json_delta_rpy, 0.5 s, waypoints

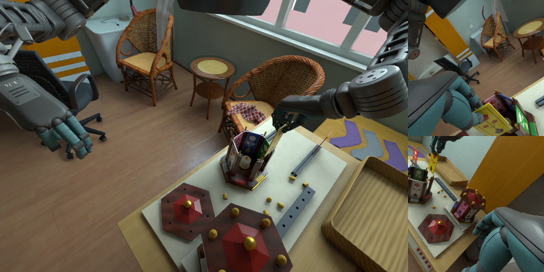R 571 -339 1146, 0 0 -100, 50 87 0, 63, tips 15 8 124, 23 86 125, 6 86 126, -10 40 66. L 447 168 1090, -6 -7 -100, 74 67 -9, 0, tips 15 -39 124, 24 -52 126, 6 -53 125, -10 -42 56. Base. Camera 820 -97 1438, -68 7 -73, 3 100 7

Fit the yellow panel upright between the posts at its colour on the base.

{"right": {"position": {"x": 0.2, "y": -0.1, "z": -0.1}, "grip": 0.65, "thumb": {"thumb_x": -0.7, "thumb_y": 0.2, "thumb_z": 0.0}, "index": {"index_x": 0.0, "index_y": 0.2, "index_z": 0.0}, "middle": {"middle_x": 0.0, "middle_y": -0.1, "middle_z": 0.0}, "ring": {"ring_x": 0.0, "ring_y": 0.0, "ring_z": 0.1}}, "left": {"position": {"x": -0.4, "y": -0.3, "z": -12.1}, "rotation": {"roll": -0.1, "pitch": -0.1, "yaw": 0.6}, "thumb": {"thumb_x": 2.3, "thumb_y": -16.4, "thumb_z": -6.3}, "index": {"index_x": -2.7, "index_y": 9.2, "index_z": -3.7}, "middle": {"middle_x": -0.4, "middle_y": 7.0, "middle_z": -3.3}, "ring": {"ring_x": 0.0, "ring_y": 0.4, "ring_z": 0.7}}, "base": {"forward": -0.1, "left": -0.1, "turn_left": 0.0}}
